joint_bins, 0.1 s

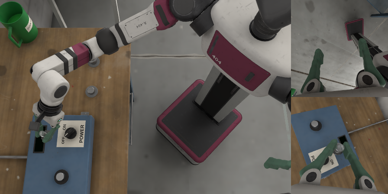R joints 43 36 67 -139 73 -11, 646 -289 155, 63 12 -76, 19 -98 0, 15. L joints 14 135 117 -43 84 -157, 271 287 368, 0 0 -100, 0 -100 0, 100. Torso joints 838. Camera 516 66 1050, -21 -23 -95, -71 70 -1

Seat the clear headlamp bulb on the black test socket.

133 122 120 125 126 123 1 128 128 128 128 128 128 255 128
